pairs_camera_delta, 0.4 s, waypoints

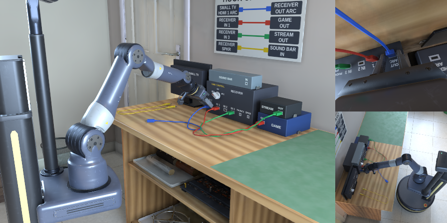R 203 -35 1695, 61 53 58, -57 -21 79, 33. Base. Camera 478, -1 -96 -27

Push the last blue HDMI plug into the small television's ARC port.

position x=-2 y=-1 z=-1 rotation rx=+0.0 ry=+0.0 rz=-0.1 | base forward=+0 left=+0 turn_left=+0.0
